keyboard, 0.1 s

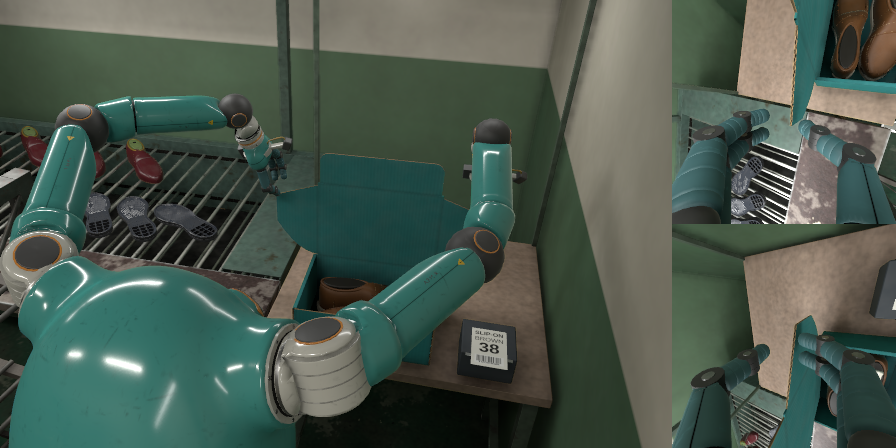R 336 679 1137, 12 89 44, -17 45 -88, 31, tips 0 -25 145, 12 23 147, -12 24 146. L -132 682 1227, 31 90 32, -8 36 -93, 32, tips 0 25 146, 12 -24 146, -12 -24 146. Base. Camera 1756, 1 55 84, 100 -1 0

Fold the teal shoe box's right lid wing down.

R> f3 x1 thumb 0 2 0 middle 0 -1 0 L> d1 f3 x2 thumb 0 -3 -1 index 0 1 0 middle 0 1 0
